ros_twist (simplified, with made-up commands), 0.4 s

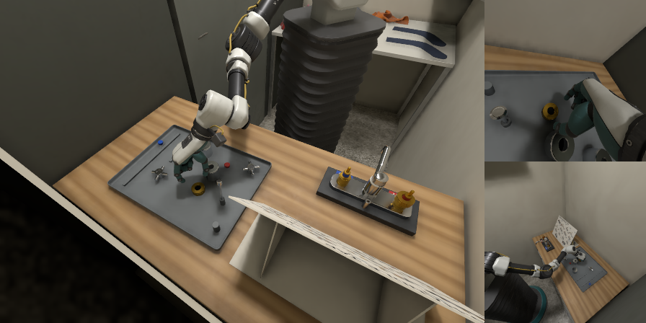R 373 -720 60, 13 0 -99, -3 -100 0, 35, tips 15 12 125, 15 81 126, 6 44 74, -10 40 66, -21 39 60. Base. Camera 804 -705 589, -61 20 -76, 36 93 -4

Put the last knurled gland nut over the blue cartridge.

twist: {linear: {x: 0.036, y: 0.000, z: -0.060}, angular: {x: -0.01, y: 0.01, z: 0.09}}
gripper: {position: 0.035}
thumb: {thumb_x: 0.000, thumb_y: 0.000, thumb_z: 0.000}
index: {index_x: 0.000, index_y: 0.000, index_z: 0.000}
middle: {middle_x: 0.000, middle_y: 0.000, middle_z: 0.000}
ring: {ring_x: 0.000, ring_y: 0.000, ring_z: 0.000}
little: {little_x: 0.000, little_y: 0.000, little_z: 0.000}
cmd_vel: {linear: {x: 0.000, y: 0.000}, angular: {z: 0.000}}
